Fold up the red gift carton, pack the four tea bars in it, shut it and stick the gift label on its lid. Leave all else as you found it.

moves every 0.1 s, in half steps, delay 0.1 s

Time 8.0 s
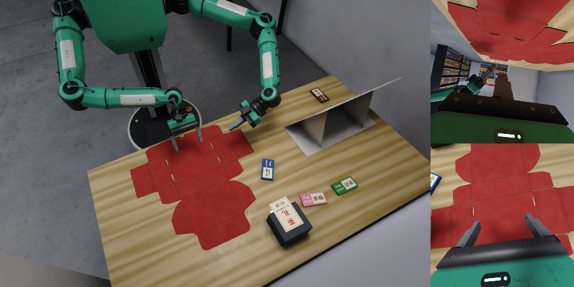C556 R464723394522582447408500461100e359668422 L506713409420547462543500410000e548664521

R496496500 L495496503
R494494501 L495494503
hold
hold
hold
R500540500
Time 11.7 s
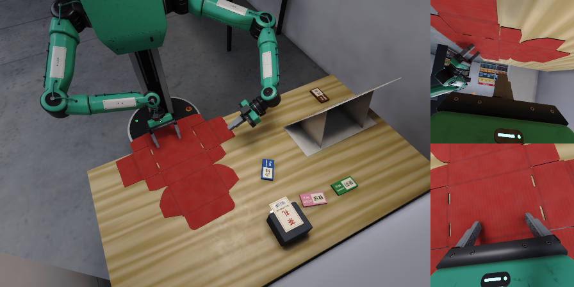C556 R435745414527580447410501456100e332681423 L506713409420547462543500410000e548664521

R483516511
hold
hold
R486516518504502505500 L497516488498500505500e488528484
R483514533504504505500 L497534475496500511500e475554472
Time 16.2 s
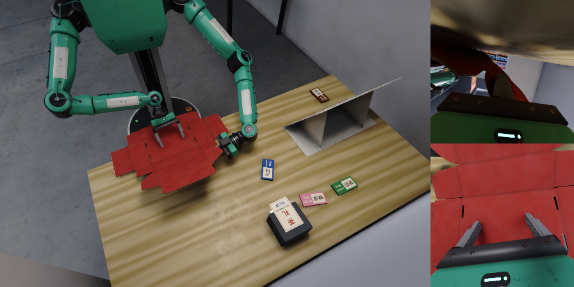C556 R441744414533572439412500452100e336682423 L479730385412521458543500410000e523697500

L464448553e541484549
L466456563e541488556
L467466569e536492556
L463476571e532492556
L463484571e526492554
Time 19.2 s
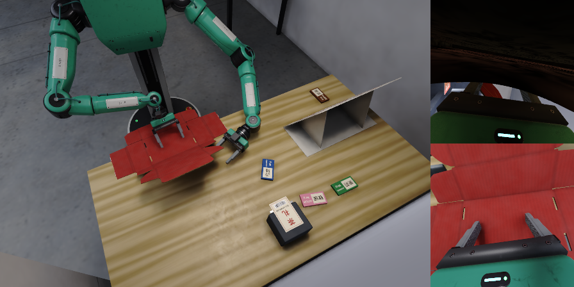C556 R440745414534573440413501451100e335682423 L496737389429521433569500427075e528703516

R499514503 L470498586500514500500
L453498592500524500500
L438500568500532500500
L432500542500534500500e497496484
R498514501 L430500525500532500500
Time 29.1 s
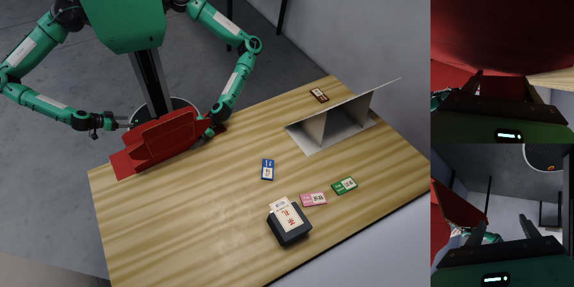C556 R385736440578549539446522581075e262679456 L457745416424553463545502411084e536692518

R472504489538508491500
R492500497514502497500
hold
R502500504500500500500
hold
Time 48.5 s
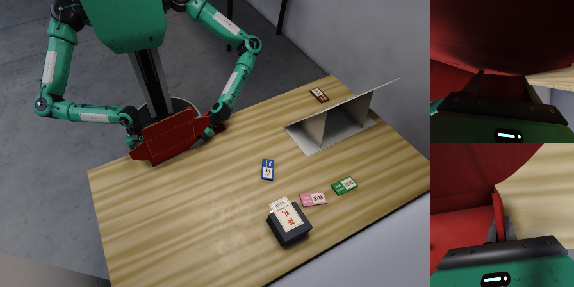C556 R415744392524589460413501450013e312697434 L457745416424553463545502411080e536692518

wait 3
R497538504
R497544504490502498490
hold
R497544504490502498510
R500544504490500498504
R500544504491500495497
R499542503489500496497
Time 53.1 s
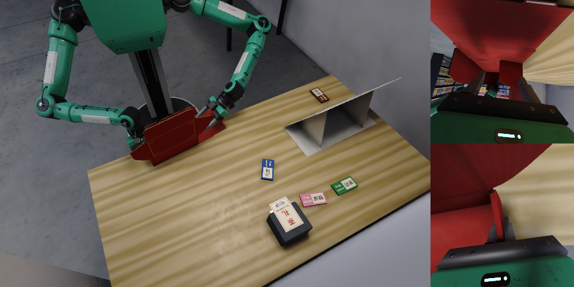C556 R415743393518593468413500450009e315696433 L475731435428556460548499412075e548678538

R496504500 L487494597501498497500
L467504596
L452508594
L446510591
L445510580
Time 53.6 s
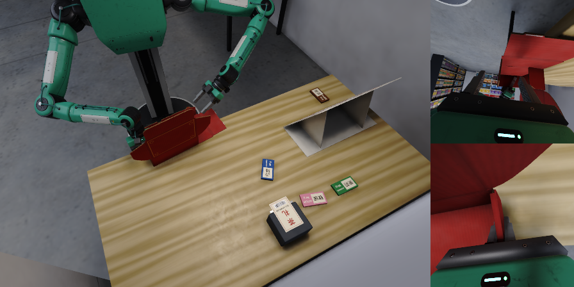C556 R415743393518593468413500450009e315695432 L469731460429557459549499413075e552666556

L442514555
L439518530
L435522507
L445520491
L484512463
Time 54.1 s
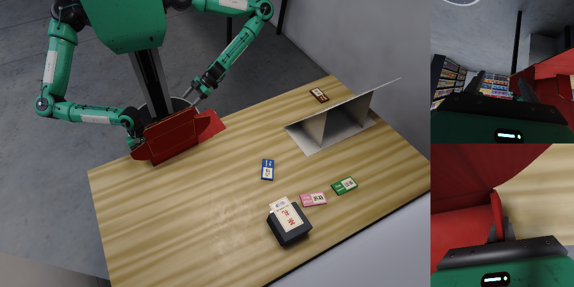C556 R415743393518593468413500450009e315695432 L453736469429557460549499413075e551668556

L524504439
L530500434e497510466
L514498442
L497498448
L486498449500498500500
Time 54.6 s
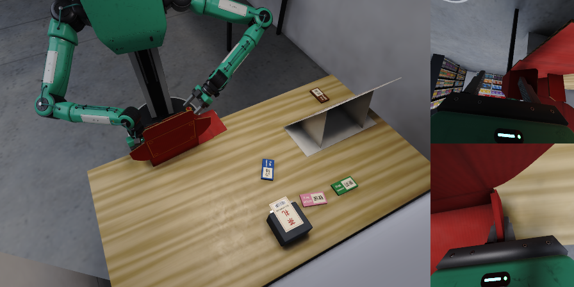C556 R415743392518593468412500452009e315695432 L457737455429557460549500413075e550674548

L475498454
L466498463
L457500472
L455500475
L456500477
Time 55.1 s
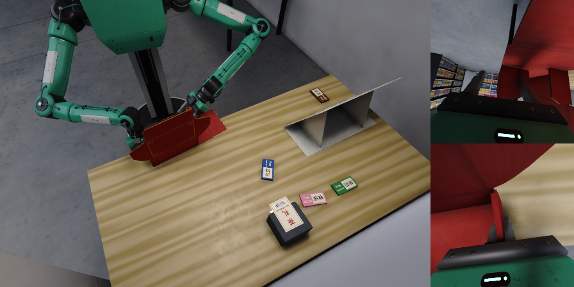C556 R415743392518593468413500450009e315695432 L449737445429557460549500413075e546681537

L460498482500500500460
L472498489500500500460
L486498494499500498460
L497500499499500498460
L498498501500500500466
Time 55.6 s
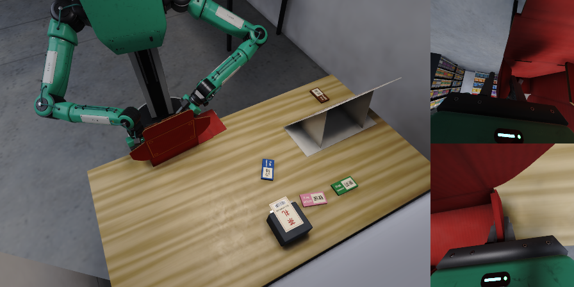C556 R415743392518593468413500450009e315695432 L443737441429558459550500413024e543685530

hold
hold
L496498502
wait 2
L496498502498504501522
hold
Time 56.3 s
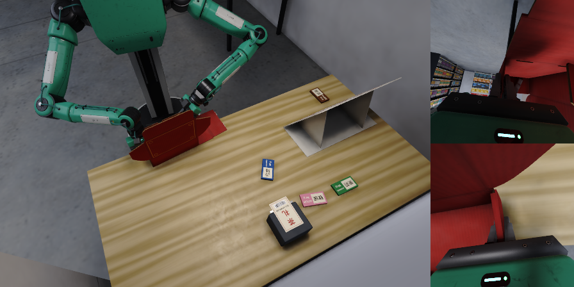C556 R415743392518593468413500451009e315695432 L443737441429558459550500414008e543686530

hold
hold
L512488510499500498500
L538468524
L555458536497504488530e533442540
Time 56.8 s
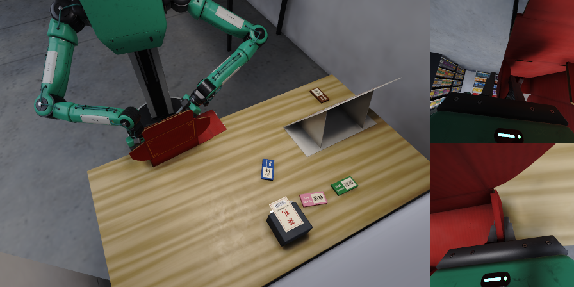C556 R415743392518593468413500451009e315695432 L443736441429557459549500413030e544685531

L554464538492510475500
L542478535488518457500
L531492532484524443500
L527498529481526434500
L527498529479528430500
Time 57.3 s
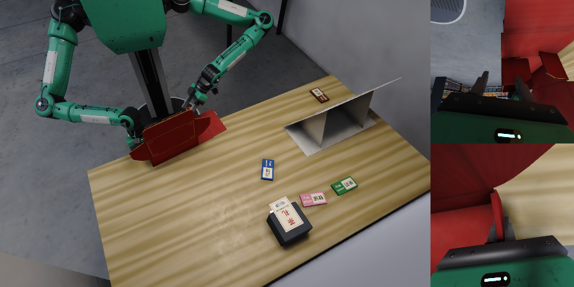C556 R415743392518593468413500451009e315695432 L456729450443572462536480409060e550672538

L528498531479528430500
L530502530479526430500
L529512528479526430500e491512467
L529524528481528429500
L530534530481528429500
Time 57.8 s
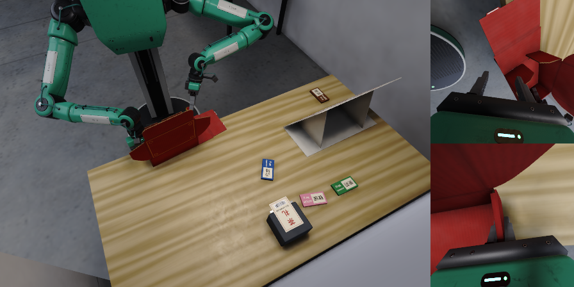C556 R415743392518593468413500451009e315695432 L464730458485588456492454411060e549672533

L531540532479526430500
L528542531479526430500
L526540530479528430500e475546481
L527542527481528429500e473544482
L525544524481526429500e474544484
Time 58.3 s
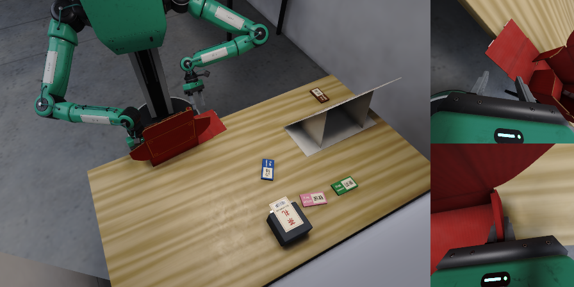C556 R415743392518593468413500451009e315695432 L472740465525576439443461428060e544683528

L521548516480526432500e472546484
L520550508478526433500e473542482
L522542494482522444500e481528483
L527524473490514465500e493504486
L529508455496506482500e505486487
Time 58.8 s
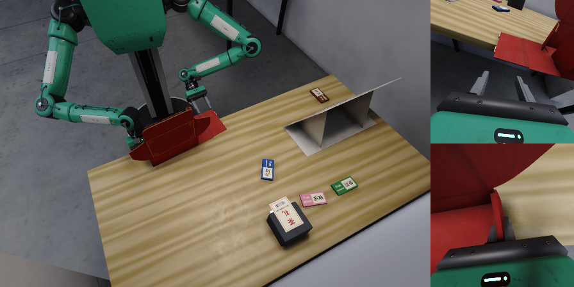C556 R415743392518593468413500451009e315695432 L478752468545542421414494449060e538693524

L532500442e509478487
L526484452501504502500e515468495
L514458473503508505500e527456509
L501442493504512509500e531448518
L496438495507512510500
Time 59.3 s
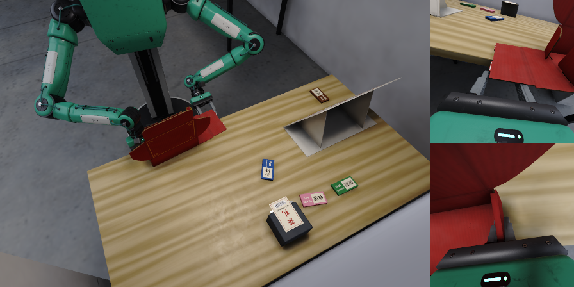C556 R415743392518593468413500451009e315695432 L485750457543538418412499453060e541686523

L490438489507514510500
L483436484506516513500
L476438478505516515500
L472442474508516516500e516450501
L465446468511516519500
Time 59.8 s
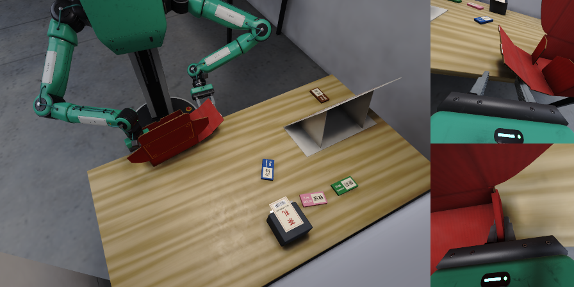C556 R415743392523594473413507451010e313696433 L483735454528547417407493464058e548674529

L460446464512514521500
R500508504486502516494 L450450462511516523500
R507508510486502516493 L443456456510518524500
R514506515486502518492 L433464450510520524500
R519506522488500517491 L424468444509522527500e490480447
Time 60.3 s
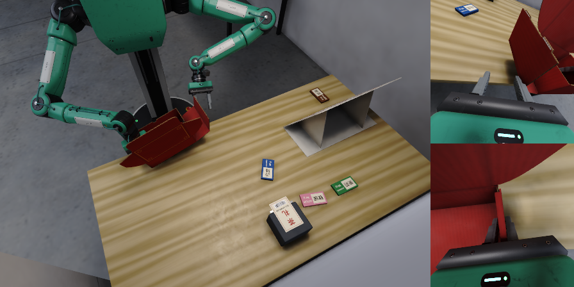C556 R412743390525593474413509451017e311695433 L477725447511560421406481473053e551663529

R527504529488500517490 L418480437509526531514e489480445
R498498501500500500490 L499500503499500498500
R501496502500500500490 L512504512497494490500
R495498503493504512490
R504500503491502513491
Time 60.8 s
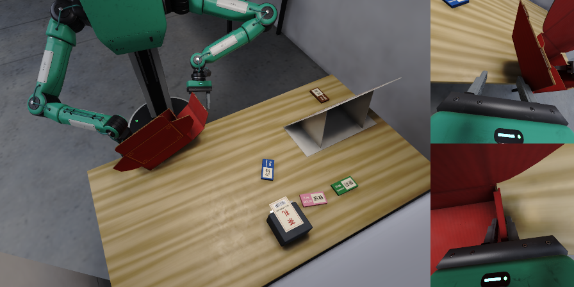C556 R409744388530593477414515451019e307695435 L474721445502564423406474476065e551660529

R504500505492502511490 L491498495500502500487
R503500507492502511491 L489496496
hold
hold
R501504502489502514500 L507516505488494490510
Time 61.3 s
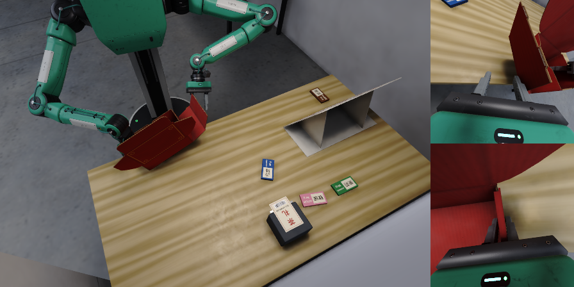C556 R410743388529593477414514451017e307695434 L474721444502565424406475476050e551660528

R501502502488502517500 L522534514480486477500
R501502502486502518500 L529544519475484472500e482552482
R502502504486502518492 L526546521476484474500
R501502502486502518494 L519554524481482478500
R501500502487500515495 L511562528486482480500
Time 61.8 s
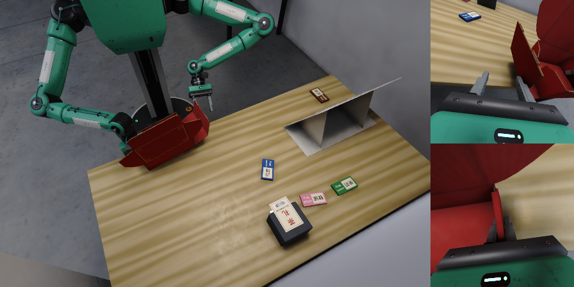C556 R410744388522593472413506451010e310695433 L479730447521551417406488469060e548669525

R501498502490500512495 L502562523490482485500
R501498502494502510495 L493554523492484488500e468558471
L479530544e473544482
L464506564500496500516e484534499
L463484560506494517500e494518510
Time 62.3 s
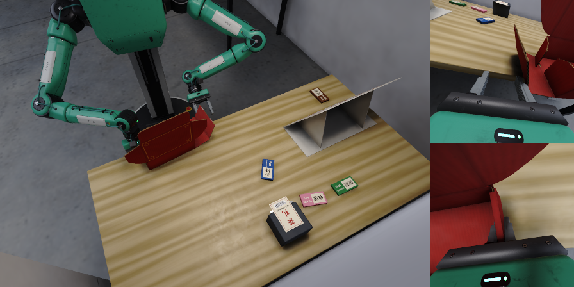C556 R411744388517593466413498451009e313694432 L479743454537541417410496457060e541684520

L467472538509490533500e507498514
L478460510514486551500e520470519
L483452493518484565500e530448525
L483448484521484570500e535436532
L484448481519484571500e533432535
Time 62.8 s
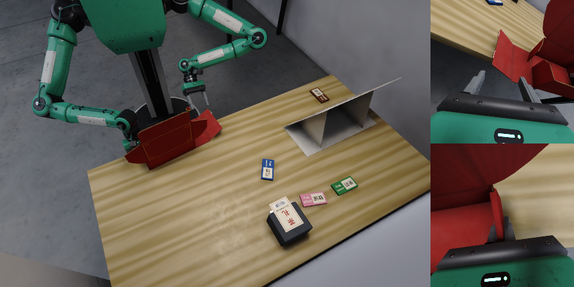C556 R411744388517593466413498451009e313695432 L472735461527560425420471448076e544681525

L490460474519482571500
L497474466522482572500
L506488457522484572500
L513496449520484573500
L516502446519484571500
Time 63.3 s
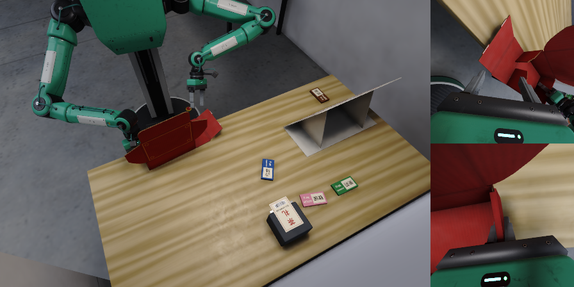C556 R411744388517593466413498451009e313695432 L470727454492579439459442430076e551665536

L518502445519484571500e507470514
L515500448518484565500e505478502
L515498453515484559500
L512500456515486555500
L514498455515486553500e495526494
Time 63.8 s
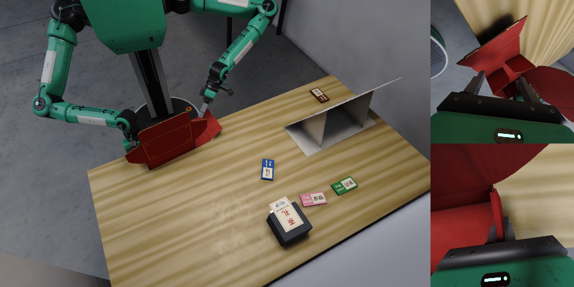C556 R411744388517593466413498451009e313695432 L474727440454571447507444418076e553659540

L511498455515486553500e488556497
L510504451516486557500e481576494
L507512441515486559500
L504520431515486557500
L503526428514486556500
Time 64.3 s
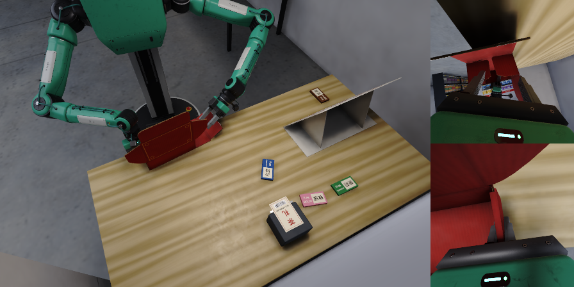C556 R411744389517593466413498451009e313695432 L478728427430549448541467415076e550673538

L502528426515486553500
L501530428514488551500e435604458
L501520451509490536500e447580473
Le472538489
L499496498
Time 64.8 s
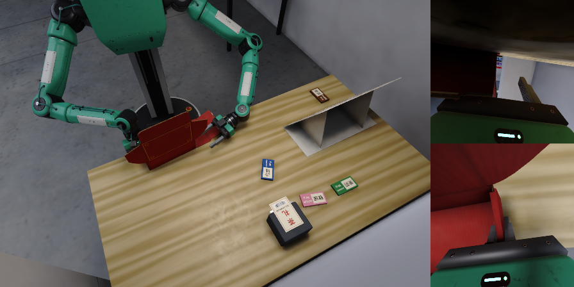C556 R411744388517593466413498451009e313695432 L480735409420520444557500418076e537697528

hold
L496500502
L474506501502510499500e486514485
L445512502503520496500e474524468
L434512497503518496500
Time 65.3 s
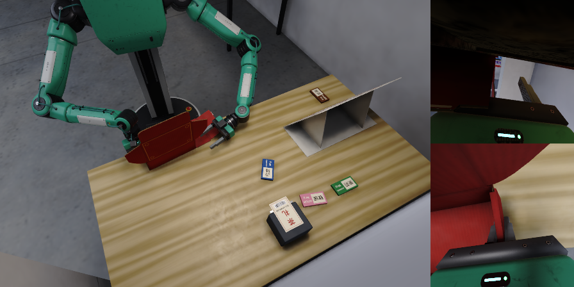C556 R411744388517593466413498451009e313694432 L478735409419520445556500417076e535698527

L440504491
L451500486500500500500
L455498482
L459498480
L461498479500498500475
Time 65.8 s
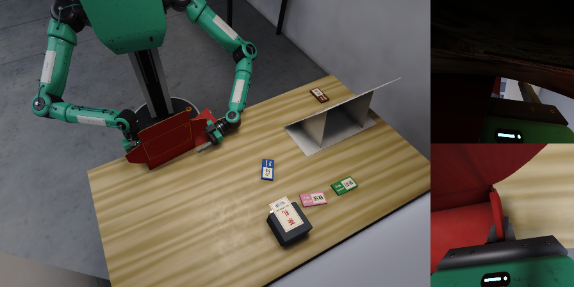C556 R411744389517593467413498450009e312694432 L465737405415522452549500413076e530702520

L472498487
R496502500 L483498497500498500460
L493498503500500500460
L497498504500500500471
L499498503
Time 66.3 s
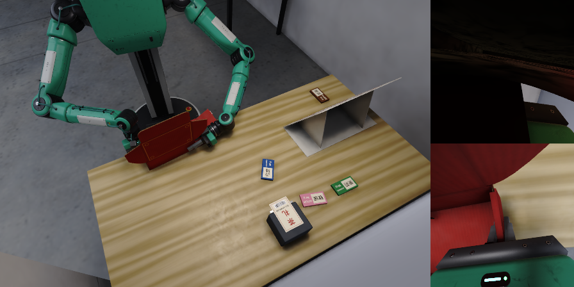C556 R411743389516593466413498451009e313694432 L458737403415522452549500413011e528703517

hold
hold
L500498500497498499522
hold
hold
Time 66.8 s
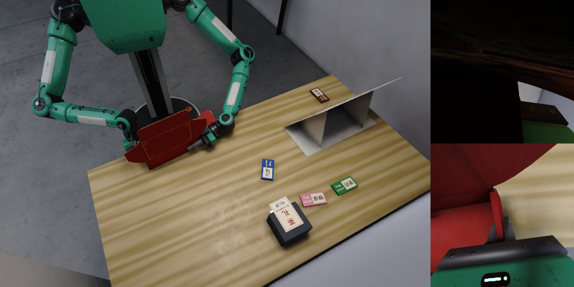C556 R411743389516593466413498451009e313694432 L459737403415522452549501413027e528703517

hold
L502498504
L529492519
L567482541499500498500e537474540
L579474557496502487500
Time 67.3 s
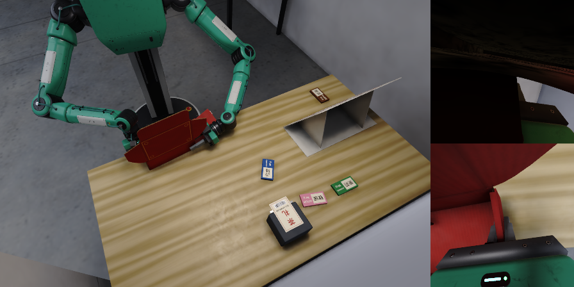C556 R411744389517593466413498451009e313694432 L463736405415522452549500413030e529703519

L563474565491506473530
L535476572485512456500
L514476575480516441500
L503474579478518431500
L503474579478518428500
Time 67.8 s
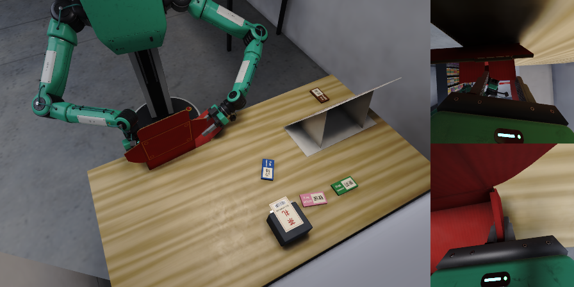C556 R411743389516593466413498451009e313694432 L474730423424546455537474411060e543686533

L503476579478518428500
L502480577478518428500
L497492572478520428500
L494502565478518428500
L492510562478518426500
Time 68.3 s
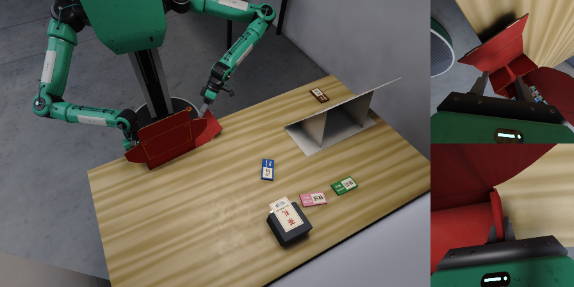C556 R411743389516593466413498451009e313695432 L473727443458577453495446416060e552667542

L492512562476518427500
L491514560476518427500
L490514558476518427500e482548471
L497524548478516426500e476562465
L504540536478516428500e470570466
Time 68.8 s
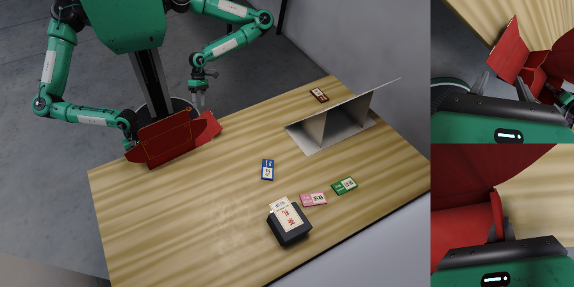C556 R411743389516593466413498451009e313695432 L471730459502579439447449432060e550673540

L510556524478516428500e465576473
L513566518478518426500e461576479
L514568515478518426500e461570483
L515564513478516431500e464562484
L517546494484512448500e474538484
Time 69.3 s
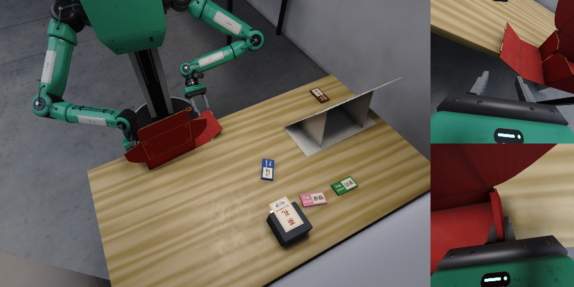C556 R411743389516593466413498451009e313695432 L475746464536553423415484449060e541691534

L522528472490508469500e489512483
L530510452495504485500e501490484
L533502444e506482484
L522498458
hold
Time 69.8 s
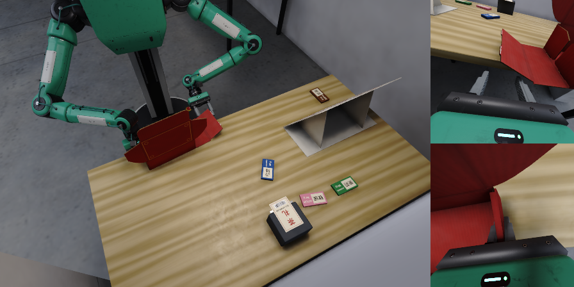C556 R411743389516593466413498451009e313694432 L482751455542539418411499454060e539694530

L500498500
hold
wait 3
L500500500
hold
hold
